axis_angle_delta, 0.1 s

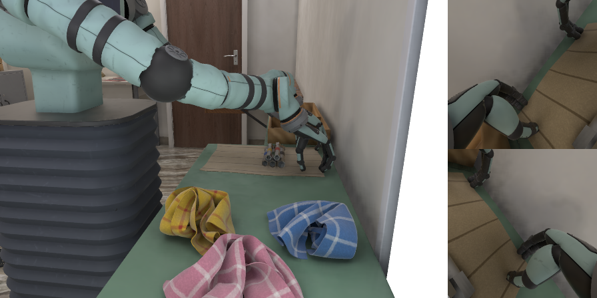R 579 9 14, -1 0 -100, 99 16 -1, 32, tips 12 17 104, 18 62 105, 4 62 105. L 587 188 14, 0 -1 -100, -98 18 0, 34, tips 13 -16 104, 18 -62 105, 4 -63 105. Base. Camera 482 -786 297, -14 95 -29, 99 14 -1

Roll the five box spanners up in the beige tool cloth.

right position: 0.0 -0.1 -0.1; gripper: 3.2; thumb: 0.0 0.0 0.0; index: 0.0 0.0 0.0; middle: 0.0 0.0 0.0
left position: 0.0 0.0 -0.2; gripper: 3.4; thumb: 0.0 0.1 0.0; index: 0.0 0.0 0.0; middle: 0.0 -0.1 0.0
base: 0.0 0.0 0.0
